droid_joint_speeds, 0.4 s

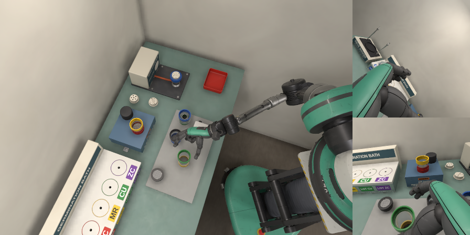R joints -14 36 -2 124 9 -50 88, 471 -262 135, 48 49 -72, 71 -71 -1, 84, tips 15 -3 124, 24 97 126, 6 96 125, -10 40 66, -21 39 59. L joints 11 28 6 137 56 -56 87, 461 121 453, 28 -96 -2, -95 -28 13, 96, tips 15 12 123, 21 -106 124, 4 -106 125, -13 -107 122, -28 -104 102. Torso joints 311. Camera 568 38 1199, -7 -39 -92, -98 19 0

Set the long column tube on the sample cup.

[0.09, -0.17, -0.15, -0.19, -0.21, 0.09, 0.01, 0.45, 0.000, 0.038, 0.000, 0.000, -0.038, 0.000, 0.000, -0.040, 0.000, 0.000, 0.000, 0.000, 0.000, 0.000, 0.000, 0.00, 0.00, 0.00, 0.00, 0.00, 0.00, 0.00, 0.00, 0.000, 0.000, 0.000, 0.000, 0.000, 0.000, 0.000, 0.000, 0.000, 0.000, 0.000, 0.000, 0.000, 0.000, 0.000, 0.000]
